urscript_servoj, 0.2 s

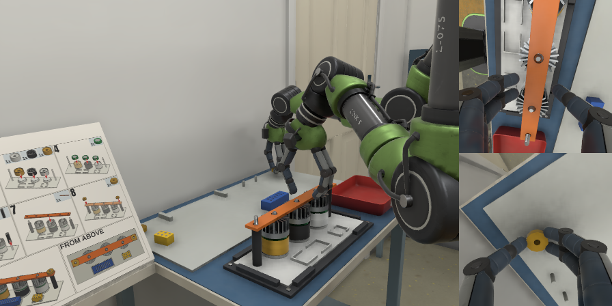R joints 3 22 75 -16 -59 -155, 678 -284 28, 0 0 -100, -91 41 0, 21, tips 0 -19 145, 12 19 146, -12 20 146. L joints -41 -7 124 -26 -89 -145, 387 27 102, -6 5 -100, 100 3 -6, 43, tips 0 31 146, 12 -30 146, -12 -30 147. Torso joints 650. Base. Camera 2 701 375, 64 -73 -24, -75 -66 -4
servoj([0.0574, 0.3868, 1.3094, -0.2769, -1.0361, -2.7129]) # right
rq_move(212) # right
set_thumb([0.000, -0.019, 0.145]) # right
set_index([0.012, 0.019, 0.146]) # right
set_middle([-0.012, 0.020, 0.146]) # right
servoj([-0.7110, -0.1271, 2.1715, -0.4496, -1.5589, -2.5325]) # left
rq_move(167) # left
set_thumb([0.000, 0.031, 0.146]) # left
set_index([0.012, -0.030, 0.146]) # left
set_middle([-0.012, -0.030, 0.147]) # left
set_torso([0.650])
set_base([0.000, 0.000, 0.0000])

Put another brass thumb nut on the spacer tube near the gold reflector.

servoj([0.0085, 0.2862, 1.5158, -0.2942, -1.1523, -2.6948]) # right
rq_move(242) # right
set_thumb([0.000, -0.013, 0.143]) # right
set_index([0.012, 0.015, 0.145]) # right
set_middle([-0.012, 0.013, 0.144]) # right
servoj([-0.6015, -0.0764, 2.1641, -0.4330, -1.5802, -2.5875]) # left
set_index([0.012, -0.029, 0.146]) # left
